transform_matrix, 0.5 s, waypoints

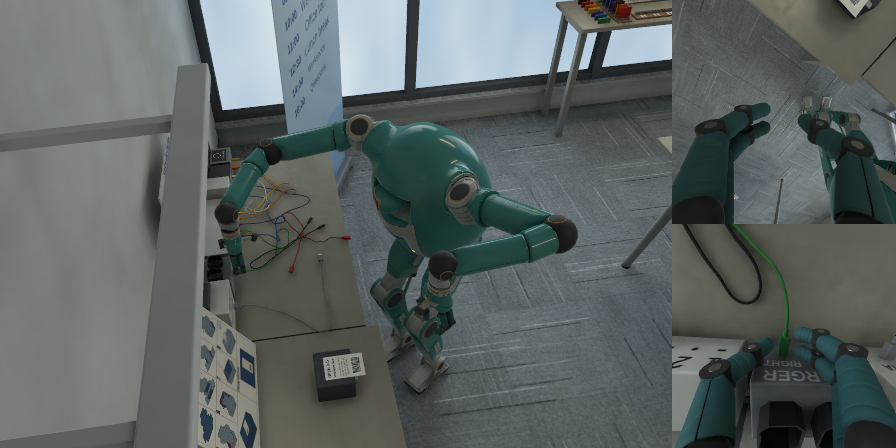R 591 -277 808, 2 6 -100, 38 92 6, 22, tips 0 -20 146, 12 19 147, -12 19 146. L 361 404 985, 1 -5 -100, 1 -100 5, 30, tips 0 24 145, 12 -23 146, -12 -23 146. Base. Camera 1141 1067 2312, -43 -59 -69, -78 62 -5
right matrix: -0.926 0.378 0.019 0.591 0.379 0.924 0.056 -0.277 0.003 0.059 -0.998 0.808; gripper: 0.022; thumb: 0.000 -0.020 0.146; index: 0.012 0.019 0.147; middle: -0.012 0.019 0.146
left matrix: 1.000 0.006 0.006 0.361 0.007 -0.999 -0.051 0.404 0.006 0.051 -0.999 0.985; gripper: 0.030; thumb: 0.000 0.024 0.145; index: 0.012 -0.023 0.146; middle: -0.012 -0.023 0.146
base: 0.000 0.000 0.000

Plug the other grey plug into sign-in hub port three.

right matrix: -0.672 0.739 0.035 0.509 0.740 0.672 0.012 -0.239 -0.015 0.034 -0.999 0.848; gripper: 0.025; thumb: 0.000 -0.022 0.146; index: 0.012 0.021 0.147; middle: -0.012 0.021 0.147
left matrix: 1.000 0.006 0.009 0.361 0.007 -0.998 -0.058 0.405 0.009 0.058 -0.998 0.986; middle: -0.012 -0.024 0.146
